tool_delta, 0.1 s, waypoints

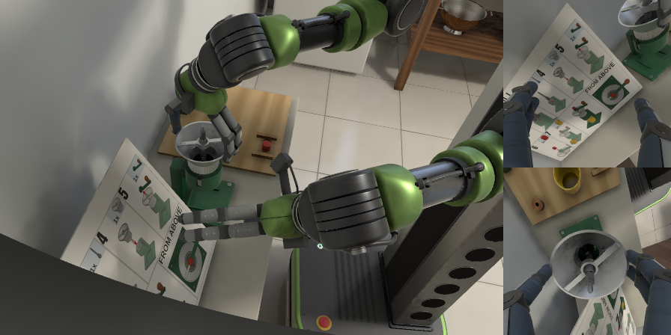R -47 589 554, 1 100 0, 88 0 -47, 97, tips 0 -56 146, 12 58 147, -12 59 147. L 0 554 353, -78 58 23, 61 62 49, 126, tips 0 75 145, 12 -74 147, -12 -74 147. Base. Camera 782, 6 77 64, 100 -7 0

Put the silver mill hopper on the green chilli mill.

R503528478500500499513t500490500i500507500m500507500 L501501499500500500500 B501499500
